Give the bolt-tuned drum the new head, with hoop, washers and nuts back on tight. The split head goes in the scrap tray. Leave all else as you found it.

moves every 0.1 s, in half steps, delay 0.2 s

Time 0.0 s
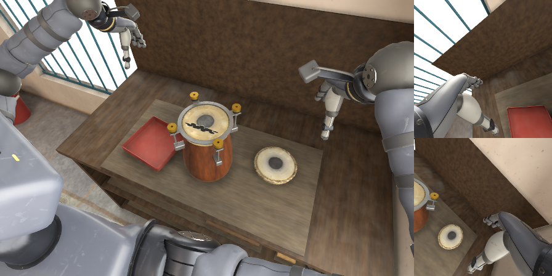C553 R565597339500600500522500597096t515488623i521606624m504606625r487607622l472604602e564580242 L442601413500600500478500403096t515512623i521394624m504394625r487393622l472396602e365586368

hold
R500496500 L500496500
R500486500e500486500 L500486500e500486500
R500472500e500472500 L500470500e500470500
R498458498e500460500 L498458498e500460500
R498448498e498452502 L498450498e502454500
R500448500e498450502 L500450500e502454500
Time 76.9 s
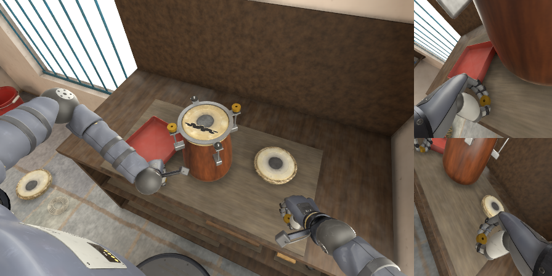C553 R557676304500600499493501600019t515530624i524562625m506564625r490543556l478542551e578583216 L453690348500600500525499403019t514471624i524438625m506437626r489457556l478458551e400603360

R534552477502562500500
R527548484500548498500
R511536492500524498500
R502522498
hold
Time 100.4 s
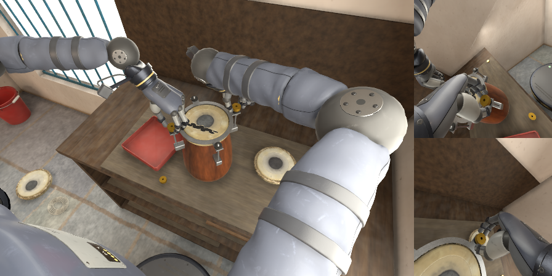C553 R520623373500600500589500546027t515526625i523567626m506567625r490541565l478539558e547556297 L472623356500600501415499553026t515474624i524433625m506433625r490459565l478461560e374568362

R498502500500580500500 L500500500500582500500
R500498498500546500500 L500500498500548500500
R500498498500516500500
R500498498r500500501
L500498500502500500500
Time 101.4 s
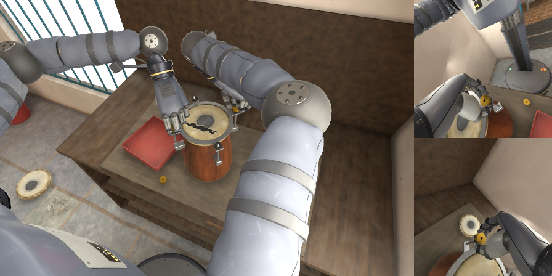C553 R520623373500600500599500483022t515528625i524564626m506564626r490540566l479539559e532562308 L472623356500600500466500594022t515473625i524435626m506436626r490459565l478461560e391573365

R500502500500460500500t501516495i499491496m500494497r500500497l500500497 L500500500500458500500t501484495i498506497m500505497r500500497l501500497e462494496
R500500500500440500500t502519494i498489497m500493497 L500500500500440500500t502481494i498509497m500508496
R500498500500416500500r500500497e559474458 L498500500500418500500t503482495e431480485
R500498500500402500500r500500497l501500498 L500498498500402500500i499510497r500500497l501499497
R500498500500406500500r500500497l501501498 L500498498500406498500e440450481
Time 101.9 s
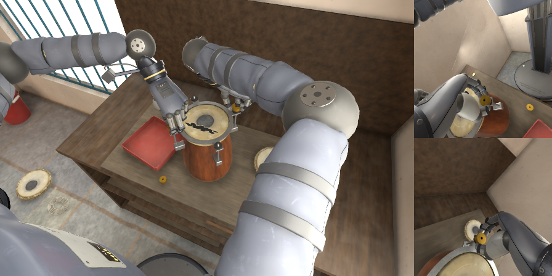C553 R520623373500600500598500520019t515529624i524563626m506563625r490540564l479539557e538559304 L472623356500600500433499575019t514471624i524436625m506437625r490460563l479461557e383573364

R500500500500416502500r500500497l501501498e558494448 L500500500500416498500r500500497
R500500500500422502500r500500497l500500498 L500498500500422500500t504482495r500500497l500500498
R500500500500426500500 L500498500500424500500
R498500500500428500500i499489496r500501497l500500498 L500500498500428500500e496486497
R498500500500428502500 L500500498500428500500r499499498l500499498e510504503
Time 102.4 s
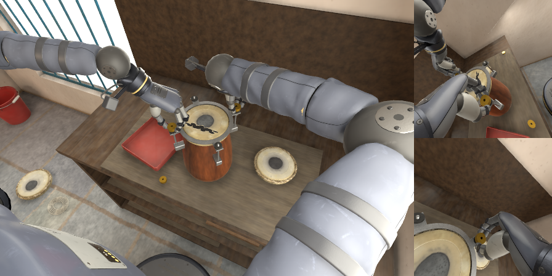C553 R520623373500600500554500584019t515529624i524564626m506563625r491540559l479540554e554556291 L472623356499600501400499505019t514471624i524437625m506437625r491460559l479460553e370561360

R498500500500426502500e527502466 L500500500500424500500
R498498500502424500500r499501499l500501499 L500498500500422500500
R498498500502424500500 L500498500500422500500
R498498500500426500500 L500500500500424500500t505482495r500498499l500499499
R498498500500426500500r500502499l500501499 L500498500500424500500
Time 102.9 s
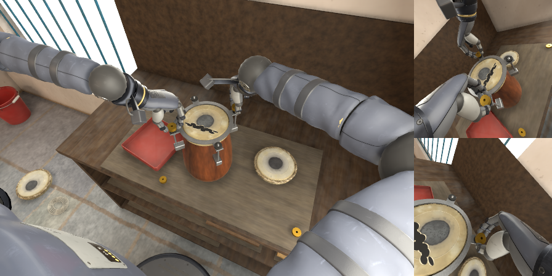C553 R520623373500600500489500599019t514529624i525563626m506563625r490541557l479541552e563559282 L472623356499600500419500441019t514471624i524437625m506437625r490459557l479459551e373559360

R498498500500424500500e500566512 L500498500500424500500
R498498500500416500500e490582525 L502500500500416502500
R498500498500408500500 L502500500500410502500e597492503
R498500498500400500500 L500498500500402502500e602490495
R498498498500394500500 L500500500500394502500e606462482
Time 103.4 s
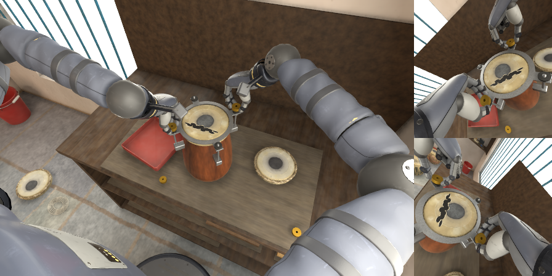C553 R520623374500600500427500568019t515529624i525563626m507563625r490543556l478542551e564573283 L472623356500600499478499402019t515471624i524437625m506437625r490457556l478458550e391558363

R498498498500400500500 L500500498500398502500e596434468
R498498498500412500500 L500498498500410502500e583426458
R498498498500442498500 L500498500500440502500e553448468
R498498498500474498500 L500498500500474502500
hold
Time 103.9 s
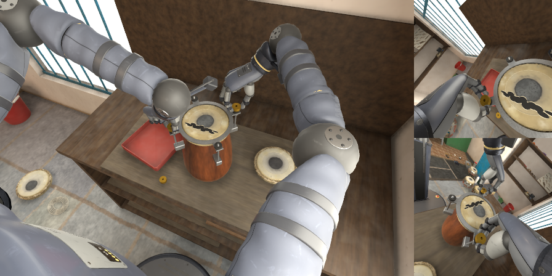C553 R520623374499600500401499490019t515528624i525563625m507562625r490543556l478542551e546577301 L472623356501600500559499419019t515471624i524437625m506437625r490457556l478458550e415546358

hold
R500498498498502498500t503517496i498491498m499495498 L500498500500502502500t505483495m500506498
R500498498498508498500t501508498i499496499m500498499 L500498500500506502500t502492498i499504499m500503499
R500498498498514498500t500499500i500501500m500501500 L500498500500512500500t500501500i500499500m500499500
R500500498500524498500t500499500i500502500m501502500 L500498500498522500500t500502500i500498500m500498500
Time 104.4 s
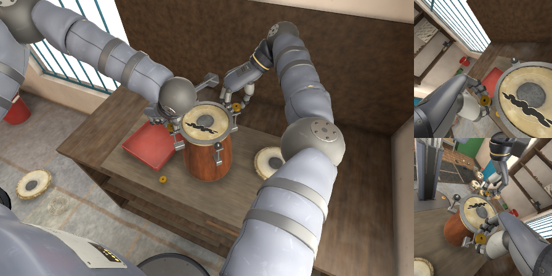C553 R520623374499600500401499485020t514528624i524562626m506562625r490543556l478542551e541577304 L472623356500600500562500422019t515471624i524437625m506437625r490457556l478458550e418544356

R500500498500542498500t501498500i500503500m500503500 L500500500498540502500t500503500i500497500m500497500
R502500498500560498500 L500500498500560502500t500501500
R502500498500584498500 L500500498500582500500e443486505
R500500498500600500500i500502500m500501500r500500501l500500501 L498498498500598500500
R500498498502598500500t500501500e561468434 L498498498500598500500r500501502l500501501
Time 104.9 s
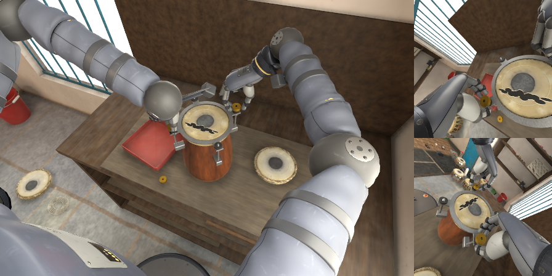C553 R520623374500600500402500522026t514525624i524566626m506566625r490543556l478542551e551578296 L472623356500600500529500404026t515475625i524434625m506434625r490457556l478458550e412543357

R500498500502590500500 L498500500500590500500m500499500r500502504l500501503
R500498502502586500500e524446465 L498500502500584500500r500501503l500501503e413510503
R498502500500582502500r500499501l500499501 L498500502500580500500
R500500500500578502500r500499502e499446494 L500500500500578498500t500499500r500500502l500500502e426512495
R500500500500576500500r500498503l500500501 L500500500500574498500
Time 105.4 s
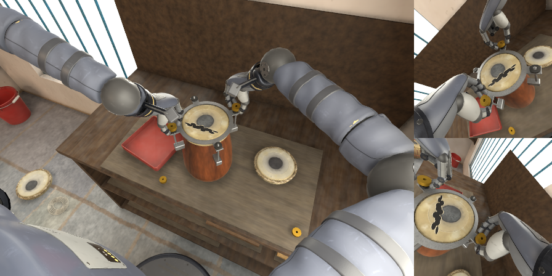C553 R520623373501600500452500588026t515526624i524567626m506566625r490543557l478542552e565570281 L472623356499600500448499415026t515475625i524433626m506433625r490459559l478460553e391543358

R498498500500574500500r500500502l501500502e481456515 L500500500500572500500r500500502l501502503e453494489
R498498500500572500500m500501500r500500502l500500503 L498500500498572502500r500500502l501502503
R502498502500570500500r500500502l501497503 L500500500498570500500r500500502l501501504e479488491
R502500502500566500500l501498503 L502498500500564498500i499500500r500500502l500500502
R500500500500560500500r500500502l501499503 L502498502502560498500r500500502e478542511
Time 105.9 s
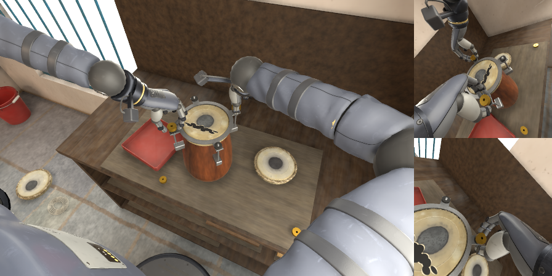C553 R520623373500600500517500599027t515526624i524567626m506567625r490541560l478541555e562559283 L472623355499600500406499466026t515474625i524433626m506433625r490459562l479461557e376543356

R500500500500558500500r500500502 L500500502500558500500r500500502l500500501e477578521
R500500502500564500500r500500502l500500502 L498502500500564500500e484598524
R498500502500574500500r500500502 L500500500500576500500r500501501e500604524
R500502500500582500500r500500502l500500501 L500500500500582500500r500501501e521592521
R500502500500592500500 L500502500500594500500
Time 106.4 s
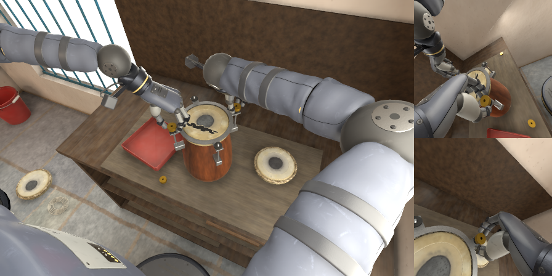C553 R520623373500600500569500573027t515526625i524567626m506568625r490541563l479539558e554557291 L472623356499600501402499522026t515474625i523433626m506433625r490459565l478461559e372556359

R500500500498602500500r500499501e422514557 L500500498500604500500
R500500500498596500500r500499501 L502498498500598498500
R498500500500582500500 L500500500500582498500
R498500498500550500500 L500502500500552500500
L500500498
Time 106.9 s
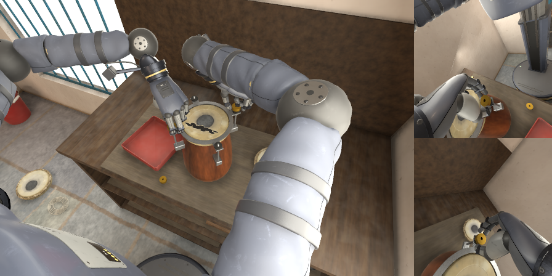C553 R520623374500600500600500497027t514526625i524567626m506568625r490540566l479539559e536559305 L472623356501600500452500588026t515474625i523433626m506433625r490460566l478461559e385571364

R500500498500502500500
R500500498
Rt501504500i499495500m500497501 Lt500495500i500504500m500503500
R500500500500498500500t501506500i499493500m500496501 L500500502500498500500t500494500i500506500m500505500
R500500500500494500500m500495500 L500500500500494500500t500497500
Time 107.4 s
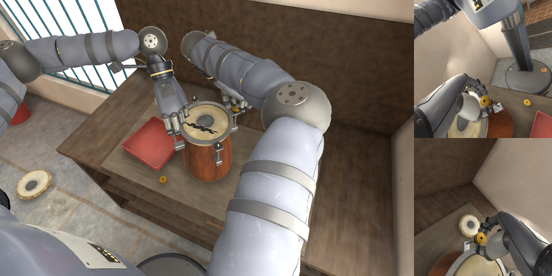C553 R520623373500600500598500482027t515526625i524567626m506567625r490540566l479539559e532562308 L472623355501600500466500594026t515474625i523433626m506433625r490460566l478461559e390573365

R500500500500486500500t500503499i500497499m500498499 L500500500500486500500t500496499i500502499m500501499e486490498
R500500500500478500500t501509497i499494498m500496498r500500499l500500499e514486490 L500500500500478500500t501489497i499504498m500503498r500500499l501499499
R500500500500460500500t501516495i499491497m499494497r500500497l501500497 L500500500500462500500t502482494i499507497m500506497r500500497l501500497
R500500500500442500500t501519495i499490497m499492497 L500500500500442500500t503481494i499509497m500508497
R500500498500420500500r500500497 L500500500502418500500r500500497l501500497
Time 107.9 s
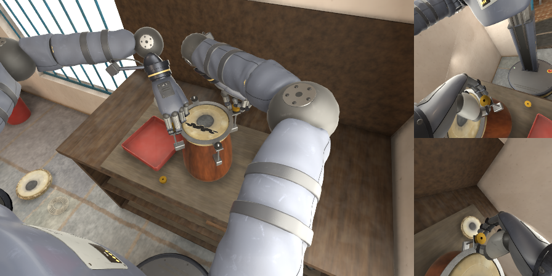C553 R520623373500600500600500492021t516528625i524564626m506564625r490540566l479539559e533561306 L472623356500600500457500590021t514472625i524436625m506434625r490460566l479461559e388571364

R500498498500402500500r500500497l500500498e571482448 L502500498502402500500t503483495m499508497r500500497l501500497
R500498498500404500500t500517495l500500498 L502498498500406500500e444456481
R500500500500418502500r500500497l500501498 L500498500498416498500r500500497l500500498
R502500500500426502500e552502453 L500498500498424498500
R502500500500428502500i498490497r500501497l500501498 L502498500500428500500m500507498r500499497l500499498
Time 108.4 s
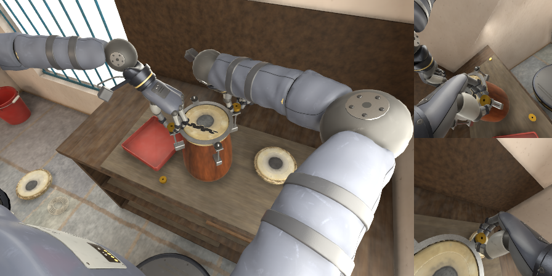C553 R520623373501600500575500566019t516530624i525563626m506564625r491540561l479540555e548556296 L472623356499600501406499533019t515470624i525436625m506436624r490460561l480461554e373565361

R500500500502430500500e541504458 L500500500500430502500e503470494
R500500500502430500500 L500500500500430500500e504508503
R502500500500428500500r499501498l500501498e527502466 L500500500500426500500i498509498r499499499l500499499e513528510
R500500500500426502500 L502500502500424500500
R500498500500426502500 L502500502500422500500
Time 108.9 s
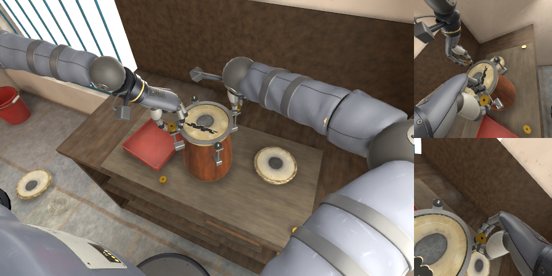C553 R520623373500600500519500598019t515530624i524563626m506564625r491541558l479541552e560558285 L472623355499600500405499469019t514470624i525436625m506436625r491459557l479460552e370558359

R502500500500426500500r500502499 L502500500500422500500i497510497r500499499l500499499
R500500500500424500500 L502500500500424500500
R500498502500424500500e503568509 L500500502500426500500
R500500502500420500500e493580521 L500500502500420500500
R500500500500412500500 L500500502500412500500e593490502
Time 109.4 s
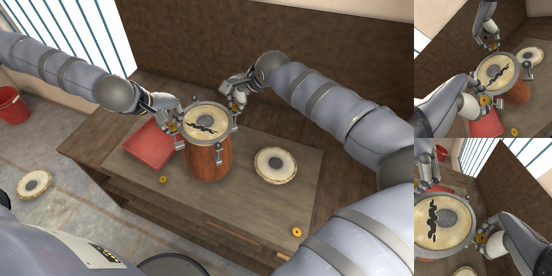C553 R520623373500600499453501588019t515530624i524563626m506564625r490543556l478542551e565564281 L472623355500600500447500415019t515470624i524436626m506436625r490458556l478458551e382560362

R500500500500404500500 L500500502500404502500e598486497
R500500502500396500500 L500500500498396502500e602458483
R500500500502396500500 L500500500500398502500e598430468
R498500500502406500500 L498500500500408500500e580432464
R498498500500430498500 L498498500500432500500e553452470
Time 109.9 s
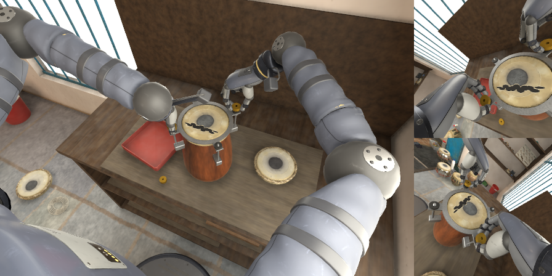C553 R520623373500600500403500524019t515529625i524563626m506564625r490543556l478542551e556578292 L472623355500600499529499404019t515470624i523436626m505436625r490458556l478458551e406555362

R498498500498464498500 L498498500500466500500
L498498500500490500500
hold
hold
R498500500500504498500t500510497i499495498m500496498 L498500500500504500500t501490498i499505499m500504499
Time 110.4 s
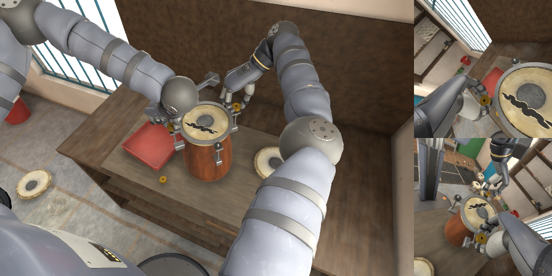C553 R520623373499600500401499483019t515529625i524562626m506564625r490543556l478542551e541577304 L472623356500600500564500423019t515470624i523436626m505436625r490458556l478458551e418545356

R498500500500508498500t500501500i500499500m500499500 L498500500500506500500t500499500i500501500m500501500
R498498500500514498500t500499500i500502500m500501500 L498500500500514500500t500501500i500499500m500499500
R500500500500522500500t500498500i500503500m500503500 L500500500500524500500t500502500i500497500m500497500
R500500500500540500500t501498500i500504500m500504500 L500500500500540500500t500502500m500497500e478488501
R500500500500560500500m500503500 L500500500500558500500
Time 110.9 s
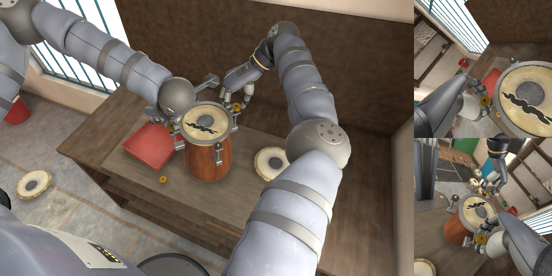C553 R520623373500600500401500489022t515527625i525563626m506565626r490543556l478542551e543577302 L472623356500600500560500420021t516472625i524435626m505436625r490458556l478458551e417544357

R500498498500582500500m500501500 L498500498500582500500m500500499
R500498498502598500500i500501500m500499500r500499502l500499501e577488423 L498498498500600500500t499500499m500501500e418490510
R498498498502600500500i499501500r500498506l501498505e563466433 L498498500500600500500
R498498500502592500500t499501500r500499505l500499504 L498500500500590500500m500500501r500501502l500501501
R498500500500584502500m501500500r500499503l500499503e524452465 L498500500498584498500m501499500r500502506l501502505
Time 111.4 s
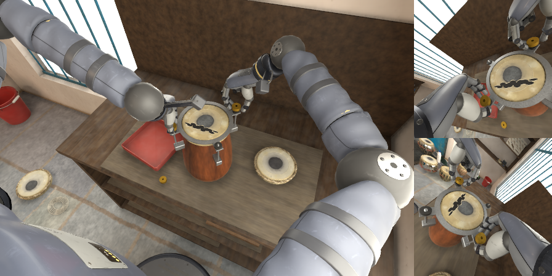C553 R520623373501600500417501555027t516525625i525567626m506568625r490542557l478541551e559577288 L472623356499600500493500400026t515474625i524433626m505434625r490458556l478458551e404542358

R500502500500580502500r500498504l500500502 L500500502498580498500
R500500500500578500500 L500498502500576500500l500501503e426512495
R498498500500576500500i500499500e489448504 L500500500500574500500r500500502l500500502
R500498500502574500500r500500502l500500502 L500500500500574500500r500500502e453494489
R500500502502574500500 L498500500500572500500r500500502l500500502e466486487
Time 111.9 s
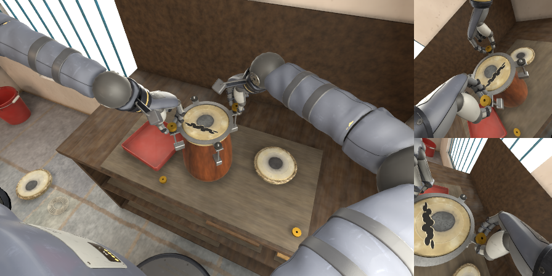C553 R520623373500600499477501597026t515526625i524568626m507567625r490539564l478540556e565565280 L472623356499600500427499432026t515474624i524433626m506433625r490460562l478460556e383545358

R502500502500570500500 L500500500500568500500r500500502l500500502
R502500502500566500500r500501501l501500501 L502500502500564498500r500500502
R500500500500562500500l501499502e469484534 L502500502500562498500r500500502l500500502e476544511
R498500500500560500500l501500501 L500500500500560500500e481572519
R498498502500566500500l500500501 L498500500500566500500l501500501e488594523
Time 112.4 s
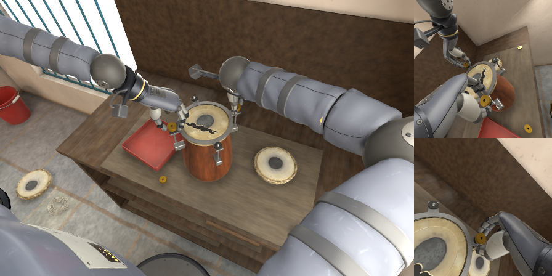C553 R520623373500600500539500592026t515526625i524567626m507567626r490540566l479540558e559558286 L472623356499600501401500487026t515474624i524433626m506433625r490460565l478460558e375544356

R500500502500576500500 L498500500500576500500e503604523
R500500500500582502500 L498500500500584500500e523594522
R500502500498592502500 L500500500500596500500
R500500500498602500500 L502500500500604500500
R500502500500596500500e425522551 L502500498500598500500e578518516
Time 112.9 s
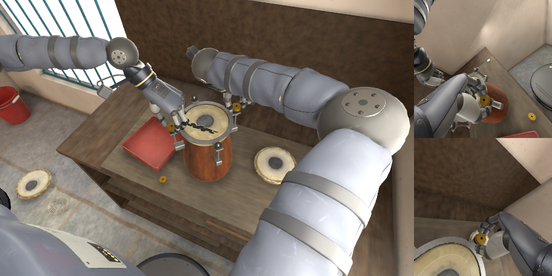C553 R520622373499600500588500548026t515526625i524567626m507567625r490540566l479539560e548556297 L472623356499600501414499552027t515474624i524433626m506433625r490460566l479460560e374566361

R500500500500580500500 L500500500500580500500
R500500498500546500500 L500500500500548500500
R498500498498516500500
hold
hold
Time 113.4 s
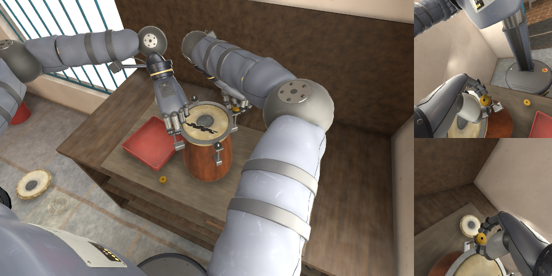C553 R520623373500600500599500483026t515526625i524567626m507567625r490540566l479539560e532561307 L472623356500600500465500594027t515474624i524433626m506433625r490460566l479460560e390573365

R500500500500496500500t500506500i500494500m500495500 L500500500500496500500t500497500i500506499m500504500
R502500500502492500500t500507500 L500500500500492500500t500496500
R502498500502486500500i500498500m500494500 L500500500500486500500t500496500i500506499m500505500
R500500500500478500500t501506498i499496499m500498499 L500498500500478500500t500498500i500501500m500501500
R498500500500460500500t502513496i499493498m500496498r500500498l500500498 L500500500500460500500t501491498i499503499m500503498r500500498l500500499e464492497
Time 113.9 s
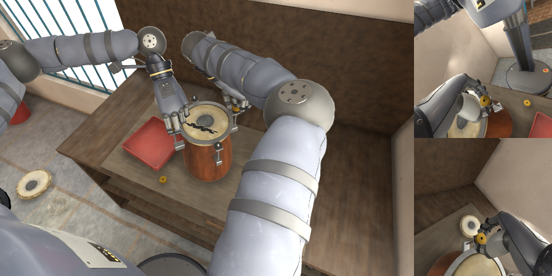C553 R520623373500600500599500487022t514528626i524565626m507564626r490540566l479539560e532561307 L472623356500600500462500592022t515473624i524436625m506435625r490460566l479460560e390573365

R500500500500440500500t501515495i499491497m499495497r500500497 L500500500502440500500t502485496i499506498m500506497r500500497l500500497
R500500500500418500500l501500497 L500500500502418500500t502483495i499508498m499508497e433480488
R500498500500404500500r500500497 L500500500500404498500t502484495i499509497m499509497r500500497l501500497e428470483
R500498498500408500500r500500497l501501498 L500498500500408498500r500500497e442454481
R500498500502420500500t501515496m501494498l500500498 L500498500500418500500l501499498
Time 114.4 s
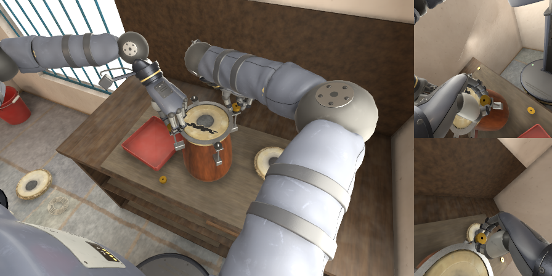C553 R520623373500600500592500539019t515530625i524564626m506564625r490540563l479540557e542557301 L472623356499600501420499560019t515471624i524437625m506436625r490460563l479460557e379570363

R500498500502426500500t501516495i498491497m501493497r500500497l500500498e550500453 L500498500498424500500r500500497l500500498e478452485
R500498500500428500500t501517495i498490497l500500498 L500498502498428498500
R500498500500430500500r500500497l500501498 L500500500500430500500i498508498r500499497l500500498
R500498500500432502500t500518494l500501498e534510463 L500500500500430502500e508496503
R500498500500430502500r500501498l500501498e527500466 L500500500500428500500
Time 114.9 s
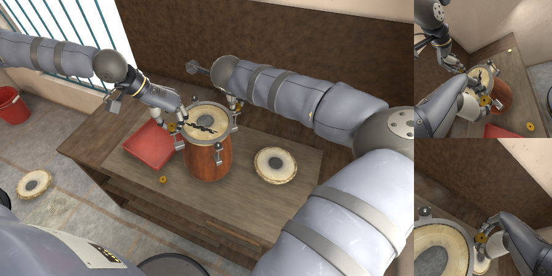C553 R520623373501600500543500590019t515530625i524564626m506564625r491540559l479540554e556557289 L472623355500600500400500493019t515471624i524437625m506436625r490460559l479460554e370558359

R500498500500426500500l500501498 L500500502500424498500r499499498l500499498
R498498500500424500500r499501499 L500498502500422500500
R500498500502424500500 L500498502500422500500
R500498502502424500500m499492497r499501499 L500500502500424500500r500498499l500499499
R498498502500424500500e503568509 L498500500500424500500e576486508
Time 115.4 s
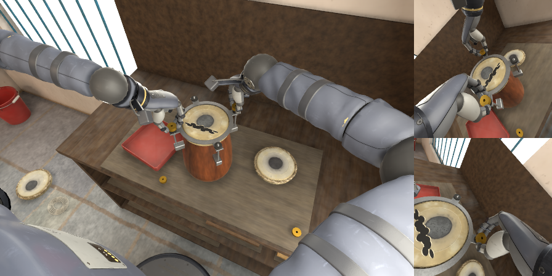C553 R520623373500600499478501598019t514530624i524564626m506565625r490541557l478542551e563560281 L472623355499600500426499432019t515471624i524437625m506436625r490459556l478459551e376557361

R498498502500420500500e490578523 L498500500500420500500
R500498500500412500500t502518494r500502499 L500500502500414502500
R500498500500404500500 L498500500500406502500e595498498
R498498500500394498500 L498500500500396502500e601472485
R498498500500396498500 L498500500500396500500e596444470
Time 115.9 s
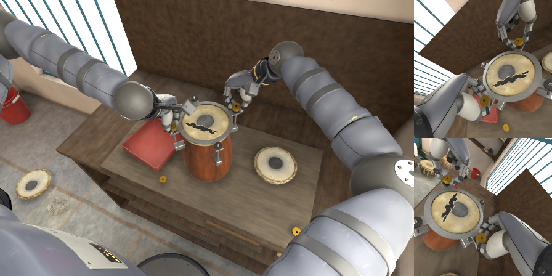C553 R520623373500600500418500557019t515530624i524564626m505564625r490543556l478542551e562576284 L472623356500600500492500400019t515471624i524438625m506436625r490457556l478458550e396555363

R496498499500406500500 L498498500500408500500e576440465
R496498497498430500500t499517495i498489497m501493497 L498498500500432500500e550464475
R496498497498464498500 L498498500500466500500
hold
hold
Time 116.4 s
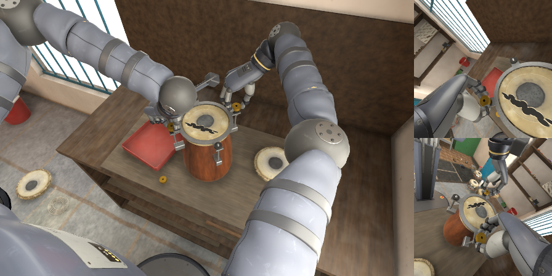C553 R520623374499600500401499484019t515530624i524564626m506564625r490543556l478542551e542577303 L472623356500600500564500423019t515471624i524438625m506436625r490457556l478458550e417545357

hold
hold
hold
R498496498
hold
hold
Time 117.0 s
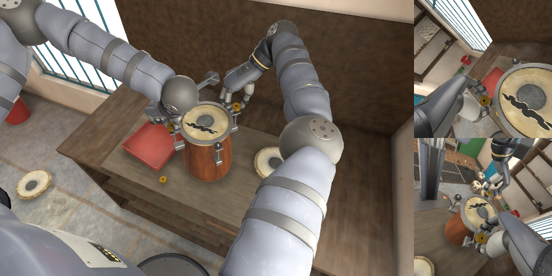C553 R520623373500600500402500482019t514530624i524563626m506564625r490543556l478542551e541576304 L472623356500600500565500424019t515471624i524438625m506436625r490457556l478458550e418545357

R498496498500502500500t501511497i499495498m500496498 L498498498500502500500t501491498i499504499m500504499
R498496498500506500500t500501500i500499500m500499500 L498498498500506500500t500499500i500501500m500501500
R498498498500514500500t500499500i500501500m500501500 L498500498500514500500t500501500i500499500m500499500
R498498498500522500500t500498500i500503500m500503500 L498500498500524500500t500502500i500498500m500497500
R498498498500540500500t500498500i500503500m500503500 L498500498500540500500
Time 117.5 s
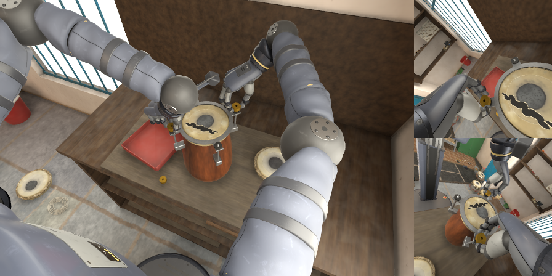C553 R520623373500600500401500484021t514529625i524564626m506564625r490543556l478542551e541576303 L472623356500600500563500422020t515472624i524437626m506436625r490457556l478458550e417545357

R500498500500560500500 L500500500500560500500e461486504
R500500498502584500500t501499500m500500499 L500498500500582500500
R500500498502600500500m500499500e579490421 L498498498500598500500
R498498498502598500500i500501500e561466432 L498498498500598500500e410498508
R498498500500590502500r500499502l500499501 L498498500500590498500t500499500
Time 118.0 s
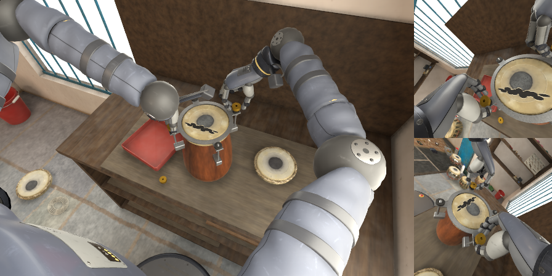C553 R520623373501600500404501529027t513526625i524567626m506567625r490543556l478542551e555578292 L472623356499600499522500403025t515474624i524435626m506433625r490457556l478458550e409543358

R498498500500584502500 L498500502500584498500e415506503
R500502500500580500500i499500500m500501500r500500503l500500503 L498502500500580500500
R500500500502578500500t500501500r500500503l500500503e499446494 L500500500500578500500
R500500500502578502500e490442502 L500500500500576500500
R498498500500576502500r500500502 L498500500498574500500e449498488
